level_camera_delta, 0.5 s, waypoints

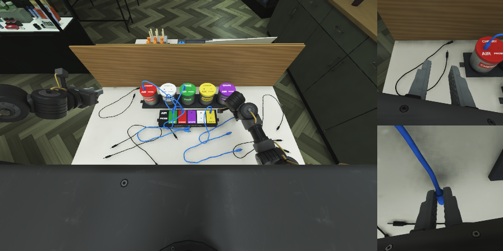R 305 672 410, 41 90 14, -25 -4 97, 12. L -422 438 402, 0 59 81, 97 18 -14, 28. Base. Head 0 63. Camera 708, 0 89 46, 100 0 0

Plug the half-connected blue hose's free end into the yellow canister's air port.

R455455527545540546488 L500500500 B500500500
